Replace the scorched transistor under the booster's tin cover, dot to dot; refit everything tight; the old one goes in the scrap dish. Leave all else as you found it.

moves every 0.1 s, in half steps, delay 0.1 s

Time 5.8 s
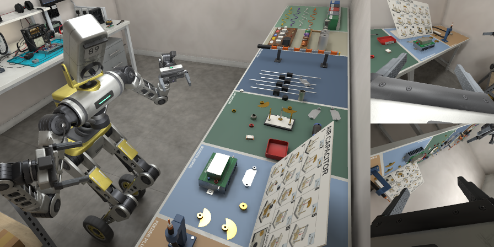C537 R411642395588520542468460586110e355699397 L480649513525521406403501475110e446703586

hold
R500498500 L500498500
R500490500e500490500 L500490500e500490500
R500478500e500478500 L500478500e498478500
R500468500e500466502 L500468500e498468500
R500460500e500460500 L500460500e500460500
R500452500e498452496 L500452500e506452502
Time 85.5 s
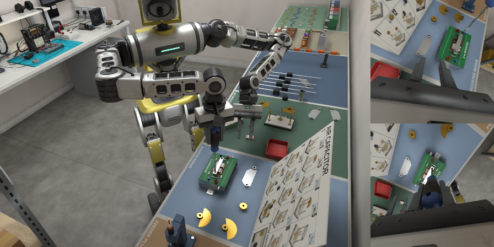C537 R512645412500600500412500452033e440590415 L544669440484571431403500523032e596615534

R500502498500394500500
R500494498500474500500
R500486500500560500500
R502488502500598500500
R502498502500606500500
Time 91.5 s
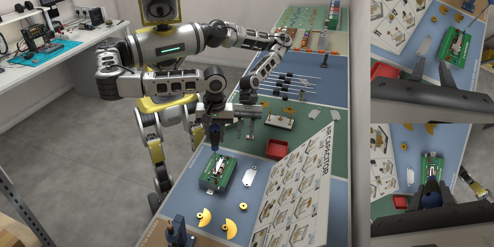C537 R513644412500600500406500533033e441588415 L544669440484571431403500523032e596615534

R500500498500610500500
R500500500500610500500
R500500498500610500500
R502500498500612500500
R500500498500612500500
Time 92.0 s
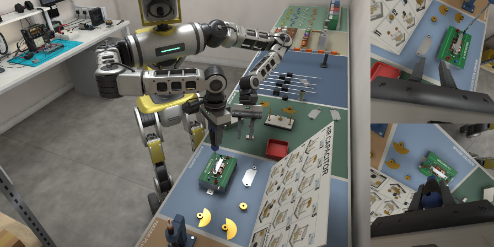C537 R513644411500600500482500598033e441586416 L544669440484571431403500523032e596615534

R500506498500610500500
R498514498500602500500e500494500
R500510500500564500500
R500504500
hold
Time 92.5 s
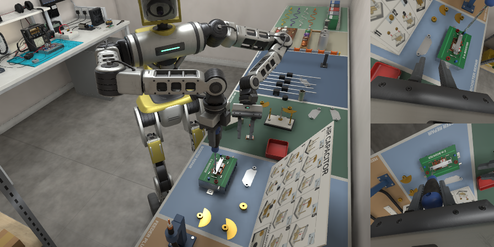C537 R513645411500600500558500582033e441585416 L544669440484571431403500523032e596615534

R500504500500500500500
hold
hold
R500504500500452500500
R500504500500406500500
R500504502500390500500
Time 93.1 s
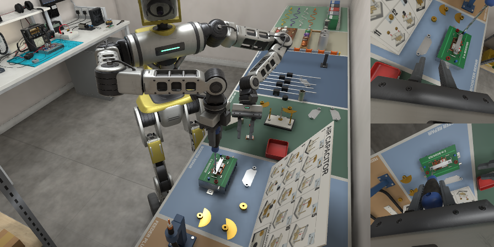C537 R513645411500600500548500588033e441585416 L544669440484571431403500523032e596615534

R500504502500388500500
R500504502500386500500
R498504502500386500500
R498504500500386500500
R498504500500388500500
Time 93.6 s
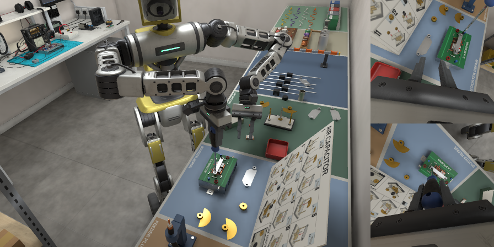C537 R513645412500600500440500580033e441588415 L544669440484571431403500523032e596615534

R498504500500388500500
R498504500498386500500
R498504500498386500500
R498504500500388500500
R498504498500388500500
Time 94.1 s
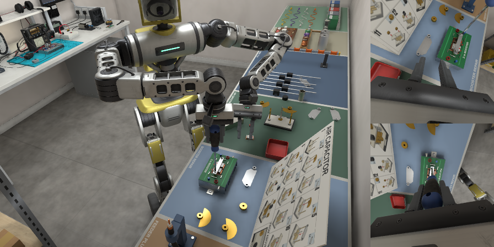C537 R513645412500600500401500488033e441589415 L544669440484571431403500523032e596615534

R498504498500386500500
R498504498500386500500
R498504498498396500500e496496500
R498504498500434500500
R500504498500474500500
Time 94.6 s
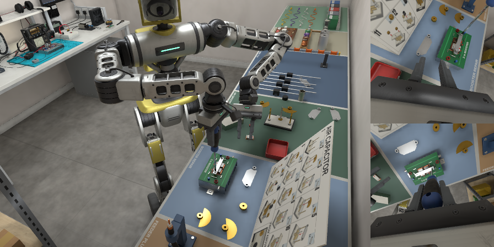C537 R512645412500600500455500411033e440589415 L544669440484571431403500523032e596615534

hold
hold
R500488500
R500470500 L498500500
R492456503 L482496495500504500500
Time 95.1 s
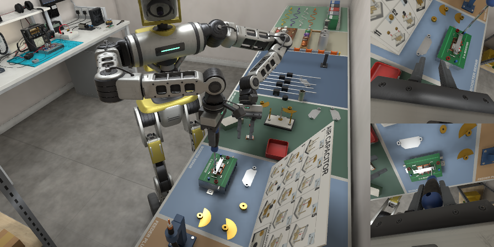C537 R512643411500600500459500409033e440588415 L544669440484571431403500523032e596615534

R483454507 L465494487498512500503
R473458510 L442492475498518500500e496520454
R469466514 L427494466498522500500
R471474514 L429500464498520500500
R477482516 L442506469500516502500
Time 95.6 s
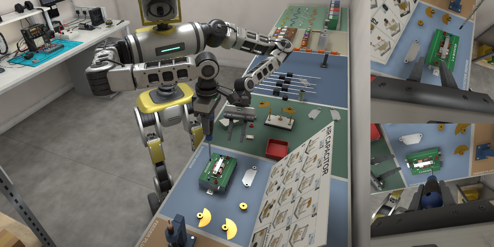C537 R506632414500600500460500409033e434583414 L530668434474570433407500537035e593622520

R485488513 L458506478500512502500
R489490507 L473504486498508500500
L487502493
L496500498
hold
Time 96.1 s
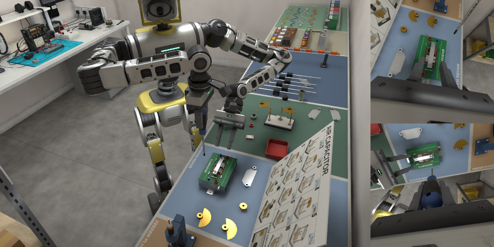C537 R503630416500600500460500409033e431582414 L522669429469569435410500544035e591626514

hold
L493514487
L488528473
R500500500 L484534469
L484532471
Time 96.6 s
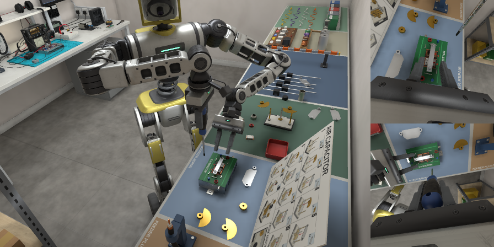C537 R503630416500600500460500409033e431582414 L519674425469569435410500544035e588630510

L486528473e484514473
L490526477
L492522479
L491520483
L495510490
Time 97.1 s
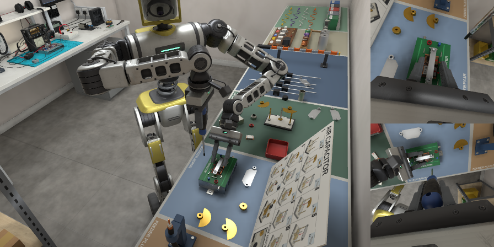C537 R503630416500600500460500409033e431582414 L516680419469569435410500544035e585633505

L498504496500500500465
L500500500
hold
hold
hold
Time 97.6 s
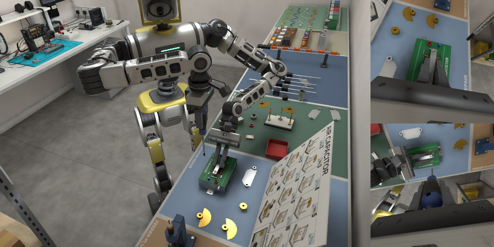C537 R503630416500600500460500409033e431582414 L516681418469569435410500544013e584634504

hold
L500482500
L500466502
L497462512502504500500
L492468529502510500500
L483478561502522498500
